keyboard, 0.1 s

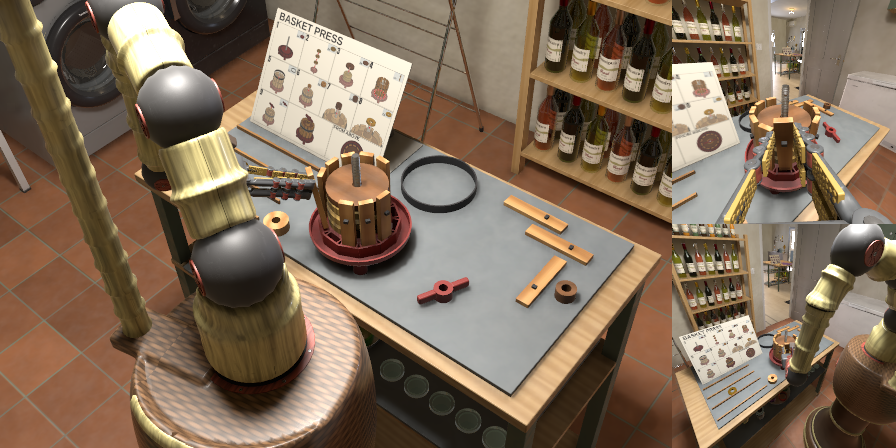R -149 1102 1224, 92 35 18, 22 -7 -97, 29. Base. Camera 1315, -5 71 71, 100 7 0

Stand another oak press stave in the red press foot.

> d1 f3 x9
